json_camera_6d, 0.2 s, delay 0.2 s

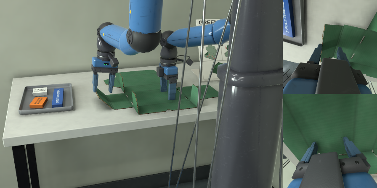R 110 -5 1446, 1 93 37, -27 -35 90, 88. L -152 -21 1360, -12 94 33, 95 2 30, 52. Base. Camera 537, 0 -93 -36
{"right": {"position": [0.110, -0.005, 1.446], "rotation": [-0.963, 0.106, -0.249, -0.271, -0.350, 0.897], "gripper": 0.088}, "left": {"position": [-0.152, -0.021, 1.360], "rotation": [-0.278, -0.354, 0.893, 0.953, 0.015, 0.303], "gripper": 0.052}, "base": [0.000, 0.000, 0.000]}

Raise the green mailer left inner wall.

{"right": {"position": [0.111, 0.008, 1.451], "rotation": [-0.963, 0.105, -0.248, -0.269, -0.349, 0.898], "gripper": 0.088}, "left": {"position": [-0.166, -0.011, 1.361], "rotation": [-0.278, -0.346, 0.896, 0.961, -0.090, 0.263], "gripper": 0.050}, "base": [0.000, 0.000, 0.000]}
